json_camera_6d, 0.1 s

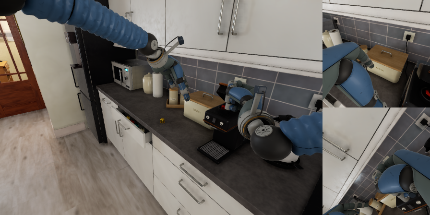R 234 -73 644, -52 -36 78, 85 -23 47, 0, tips 54 127 142, 38 172 197, 9 64 103, -18 60 95. L 125 -88 809, 50 81 31, -12 42 -90, 102, tips 27 12 198, 27 -163 199, 11 -70 120, -18 -65 106. Camera 594, 0 -90 -43
{"right": {"position": [0.234, -0.073, 0.644], "rotation": [-0.013, -0.905, -0.424, 0.854, -0.230, 0.466], "gripper": 0.000, "thumb": [0.054, 0.127, 0.142], "index": [0.038, 0.172, 0.197], "middle": [0.009, 0.064, 0.103], "ring": [-0.018, 0.060, 0.095]}, "left": {"position": [0.125, -0.088, 0.809], "rotation": [0.857, -0.410, -0.313, -0.125, 0.424, -0.897], "gripper": 0.102, "thumb": [0.027, 0.012, 0.198], "index": [0.027, -0.163, 0.199], "middle": [0.011, -0.070, 0.120], "ring": [-0.018, -0.065, 0.106]}}

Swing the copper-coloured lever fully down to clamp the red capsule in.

{"right": {"position": [0.198, -0.026, 0.644], "rotation": [-0.003, -0.902, -0.432, 0.859, -0.223, 0.460], "gripper": 0.000, "thumb": [0.053, 0.130, 0.139], "index": [0.038, 0.168, 0.198], "middle": [0.009, 0.064, 0.103], "ring": [-0.018, 0.060, 0.095]}, "left": {"position": [0.125, -0.088, 0.809], "rotation": [0.857, -0.410, -0.313, -0.124, 0.425, -0.897], "gripper": 0.110, "thumb": [0.026, 0.018, 0.197], "index": [0.026, -0.167, 0.198], "middle": [0.010, -0.069, 0.119], "ring": [-0.018, -0.065, 0.107]}}
